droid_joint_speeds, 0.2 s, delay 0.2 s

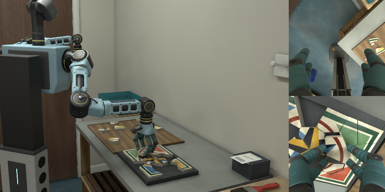R joints -52 16 66 106 -127 90 64, 54 -584 56, 1 1 -100, 41 91 1, 39, tips 19 -28 130, 19 28 131, -19 28 131, -19 -28 131. L joints 99 20 -87 78 -83 98 -30, 511 54 327, 0 0 -100, 0 -100 0, 112, tips 19 66 131, 19 -66 131, -19 -66 131, -19 66 131. Torso joints 830. Base. Camera -1296 -1051 636, 92 32 -22, 34 -94 2

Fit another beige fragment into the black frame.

[0.00, 0.00, 0.01, -0.01, 0.01, 0.00, -0.01, 0.78, 0.000, 0.000, 0.000, 0.000, 0.000, 0.000, 0.000, 0.000, 0.000, 0.000, 0.000, 0.000, 0.00, 0.00, 0.00, 0.01, 0.00, 0.00, 0.01, 0.00, 0.000, 0.000, 0.000, 0.000, 0.000, 0.000, 0.000, 0.000, 0.000, 0.000, 0.000, 0.000, 0.000, 0.000, 0.000, 0.00]
